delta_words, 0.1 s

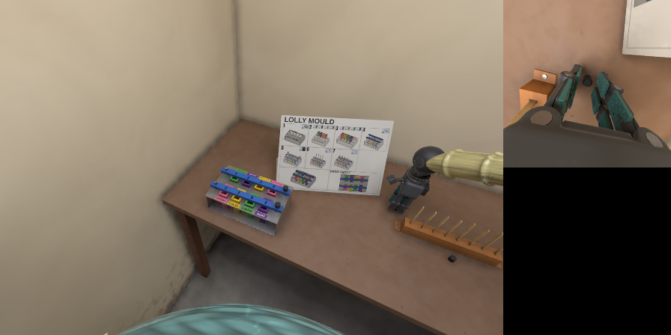R 553 746 550, -1 100 0, 46 0 89, 29. Base. Camera 779, 0 71 71, 100 0 0

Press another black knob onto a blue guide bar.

R down 10 tipaway 0 B500500500
